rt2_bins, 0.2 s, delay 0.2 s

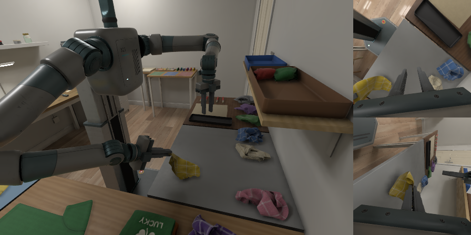R 363 -213 892, 49 72 -49, 29 39 87, 3. L 498 88 971, 0 0 -100, 70 72 0, 36. Camera 591 -769 1377, -27 85 -46, 96 28 -5

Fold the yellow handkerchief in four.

0 146 129 146 124 133 123 243 128 128 128 128 128 128 183
